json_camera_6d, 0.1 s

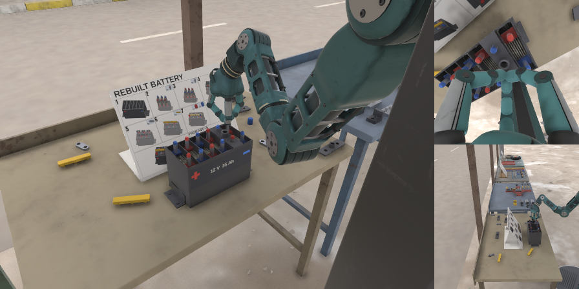R 28 -71 891, 2 80 60, 90 25 -36, 0, tips 0 -10 145, 5 3 144, -6 4 144. Base. Camera 664, 1 -82 -57
{"arm": {"position": [0.028, -0.071, 0.891], "rotation": [0.441, -0.549, 0.711, 0.897, 0.249, -0.364], "gripper": 0.000, "thumb": [0.000, -0.010, 0.145], "index": [0.005, 0.003, 0.144], "middle": [-0.006, 0.004, 0.144]}, "base": [0.000, 0.000, 0.000]}

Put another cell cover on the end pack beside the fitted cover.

{"arm": {"position": [0.058, -0.103, 0.871], "rotation": [0.525, -0.528, 0.668, 0.851, 0.300, -0.431], "gripper": 0.035, "thumb": [0.000, -0.026, 0.152], "index": [0.022, 0.013, 0.152], "middle": [-0.022, 0.013, 0.153]}, "base": [0.000, 0.000, 0.000]}
